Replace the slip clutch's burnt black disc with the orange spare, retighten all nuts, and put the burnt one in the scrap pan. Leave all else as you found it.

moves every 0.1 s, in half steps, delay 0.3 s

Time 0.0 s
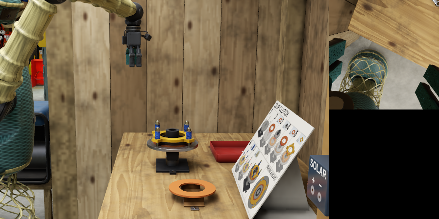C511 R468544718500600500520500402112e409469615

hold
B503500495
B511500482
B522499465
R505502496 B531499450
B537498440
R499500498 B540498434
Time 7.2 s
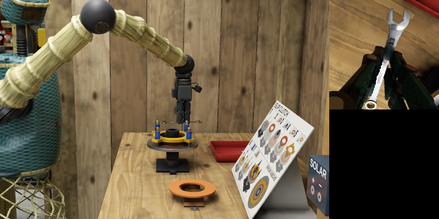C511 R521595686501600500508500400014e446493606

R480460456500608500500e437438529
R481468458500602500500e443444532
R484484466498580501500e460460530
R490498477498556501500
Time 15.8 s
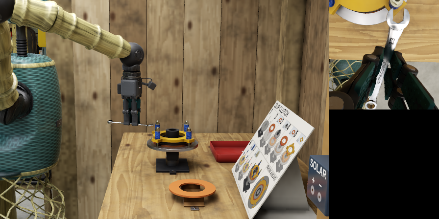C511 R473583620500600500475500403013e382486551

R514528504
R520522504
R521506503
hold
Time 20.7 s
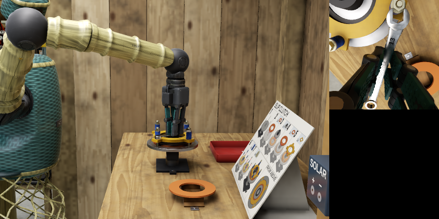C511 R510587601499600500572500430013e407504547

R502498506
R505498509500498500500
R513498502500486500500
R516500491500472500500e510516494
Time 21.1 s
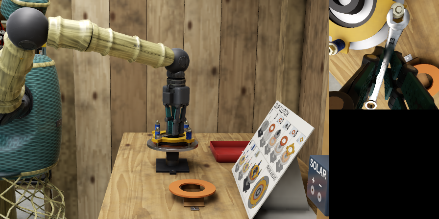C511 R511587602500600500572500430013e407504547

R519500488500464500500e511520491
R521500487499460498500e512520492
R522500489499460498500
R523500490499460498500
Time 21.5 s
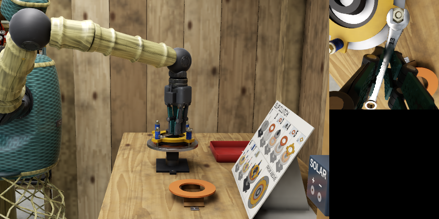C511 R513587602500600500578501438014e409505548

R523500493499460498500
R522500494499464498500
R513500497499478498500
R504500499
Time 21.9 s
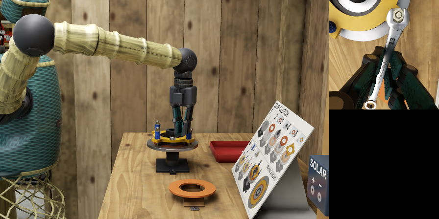C511 R517587600499600500593501462014e412509547

hold
hold
R499500493500504500500
R497498481500506500500
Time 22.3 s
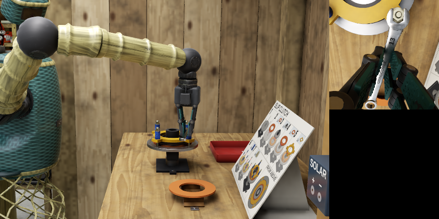C511 R520587599500600500598500479014e414510547

R499488474
R500478479e489504491
R502470511
R504464550
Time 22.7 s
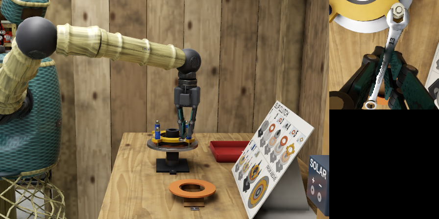C511 R520587597500600500597500477014e413510547

R507466590
R508474612500498500500e539472551
R509482620500496500500e546476555
R509488620e546476558
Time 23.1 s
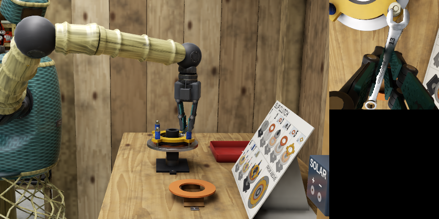C511 R521581599500600500597500476014e413508548

R508492621500498500500e547478563
R508496624502496499500
R509504622
R511508618e549488571
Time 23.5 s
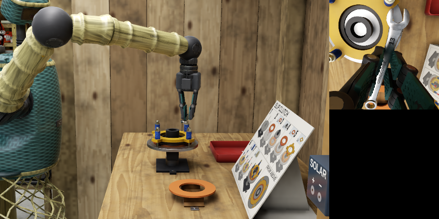C511 R523577623500600500598500478014e422502560

R509514620501498502500e552496571
R508520618500496500500e552498574
R508528615e550502575
R508538612502498499500
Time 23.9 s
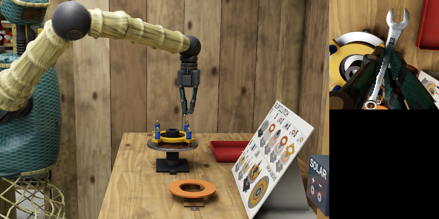C511 R525577649500600500598500479013e433498576

R510548608
R509560604502498499500e551522573
R507572593502498499500
R506586580502498499500
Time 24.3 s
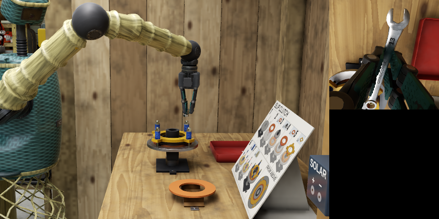C511 R527583674500600499598500482013e444498593

R505598563
R504606550e541550541
R502602530e538552525
R502592514
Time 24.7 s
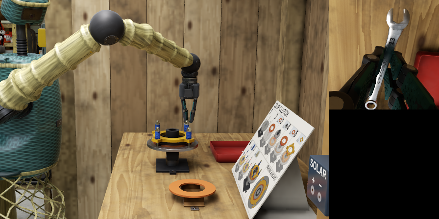C511 R528599695500600500599500483014e454504608

R501566504
R498544501
R500520500500498500500
R499506498500498500519
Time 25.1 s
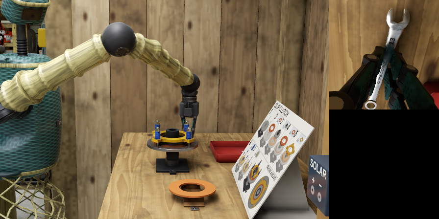C511 R529620703500600500599500483014e462513616

R500502500
hold
hold
hold
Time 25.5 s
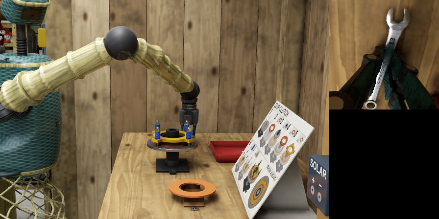C511 R529626703500600500599500484018e464516617

hold
R499480498500502500493
R496454495500506500500e485478489
R490424482500520500500e472458480
R482410468500538500500e458438473
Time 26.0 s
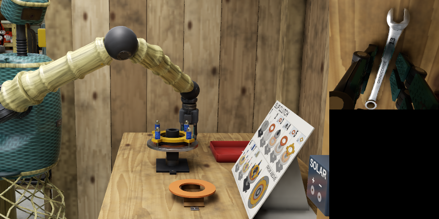C511 R529626703500600500599500484033e464516617

R472408450500560500500e444424467
R463414437500576500500e431418464
R458420425498586501500e423416464
R455426422498594501500e417418466
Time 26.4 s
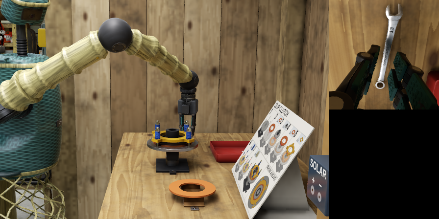C511 R527612699500600500595500469026e458507613

R453432419498600501500
R450438416501602502500
R450442413500604500500e403424481
R450448410498606501500e404430491
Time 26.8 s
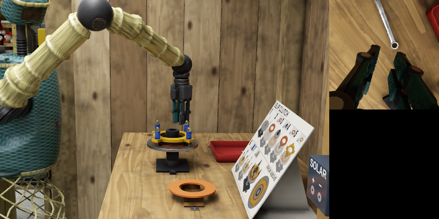C511 R518595684501600500559499419026e442489605

R449456412500606503500e405434501
R450464413500606503500e406438508
R452474415498602501500e414446517
R455488422498594501500e426454525
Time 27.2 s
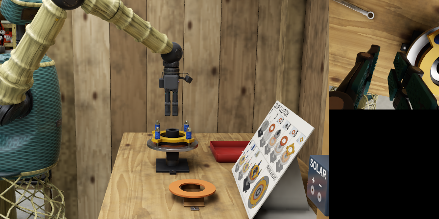C511 R508583666501600500487500401026e421473601

R469510447498564501500e459474523
R485528474498532501500e493492517
R496526490498512501500e506500510
Re505500506
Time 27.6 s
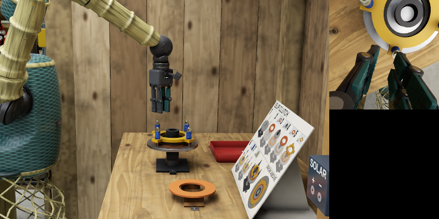C511 R497577648501600501423501437026e402461603

hold
hold
hold
hold
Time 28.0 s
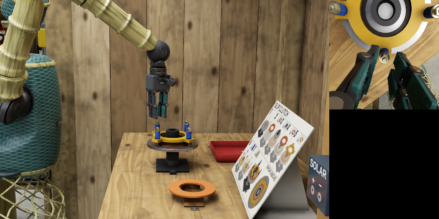C511 R495581644500600500414500449026e401460605

R501500502
hold
hold
hold
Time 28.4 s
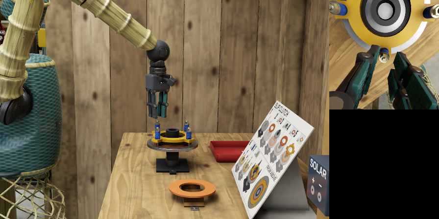C511 R495581644500600500414500448026e401460605

hold
R498512501500502500500
R498524501
R500528500
R500522500
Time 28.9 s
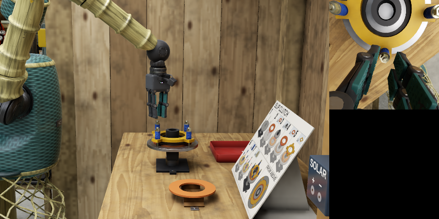C511 R495581644500600500414500448026e401460605

R497512500
R497504500
hold
R501500502500500500475
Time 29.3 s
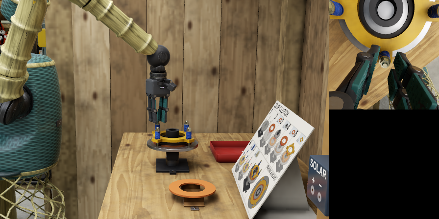C511 R496586644500600500414500449026e404461606

hold
hold
hold
hold
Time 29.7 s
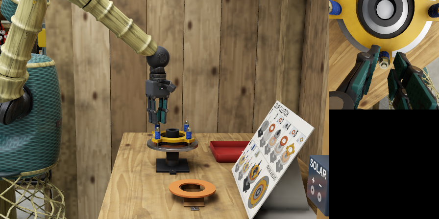C511 R495587644500600500414500449019e404461607

hold
R501498502500454500500e507520454
R501498502500406500500
R500498500500384500500e516550398
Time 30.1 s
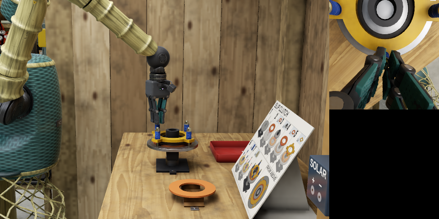C511 R495587644500600500414500449008e404461607

R501498502503382500500
R501498502503382500500
R501498502503384500500e519558419
R501498502501384502500e521562421
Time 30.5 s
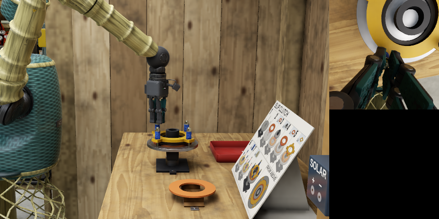C511 R495587644500600499463499407008e406467593

R501498502501386502500
R501498502501386502500e520562437
R501496502501386502500
R501496502503386500500e517558450
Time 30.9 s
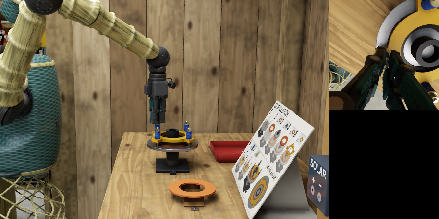C511 R495587644500600499547499412008e411479576

R501496502502388499500
R501496502500390500500e517552461
R501496502501392502500
R501496502501392502500
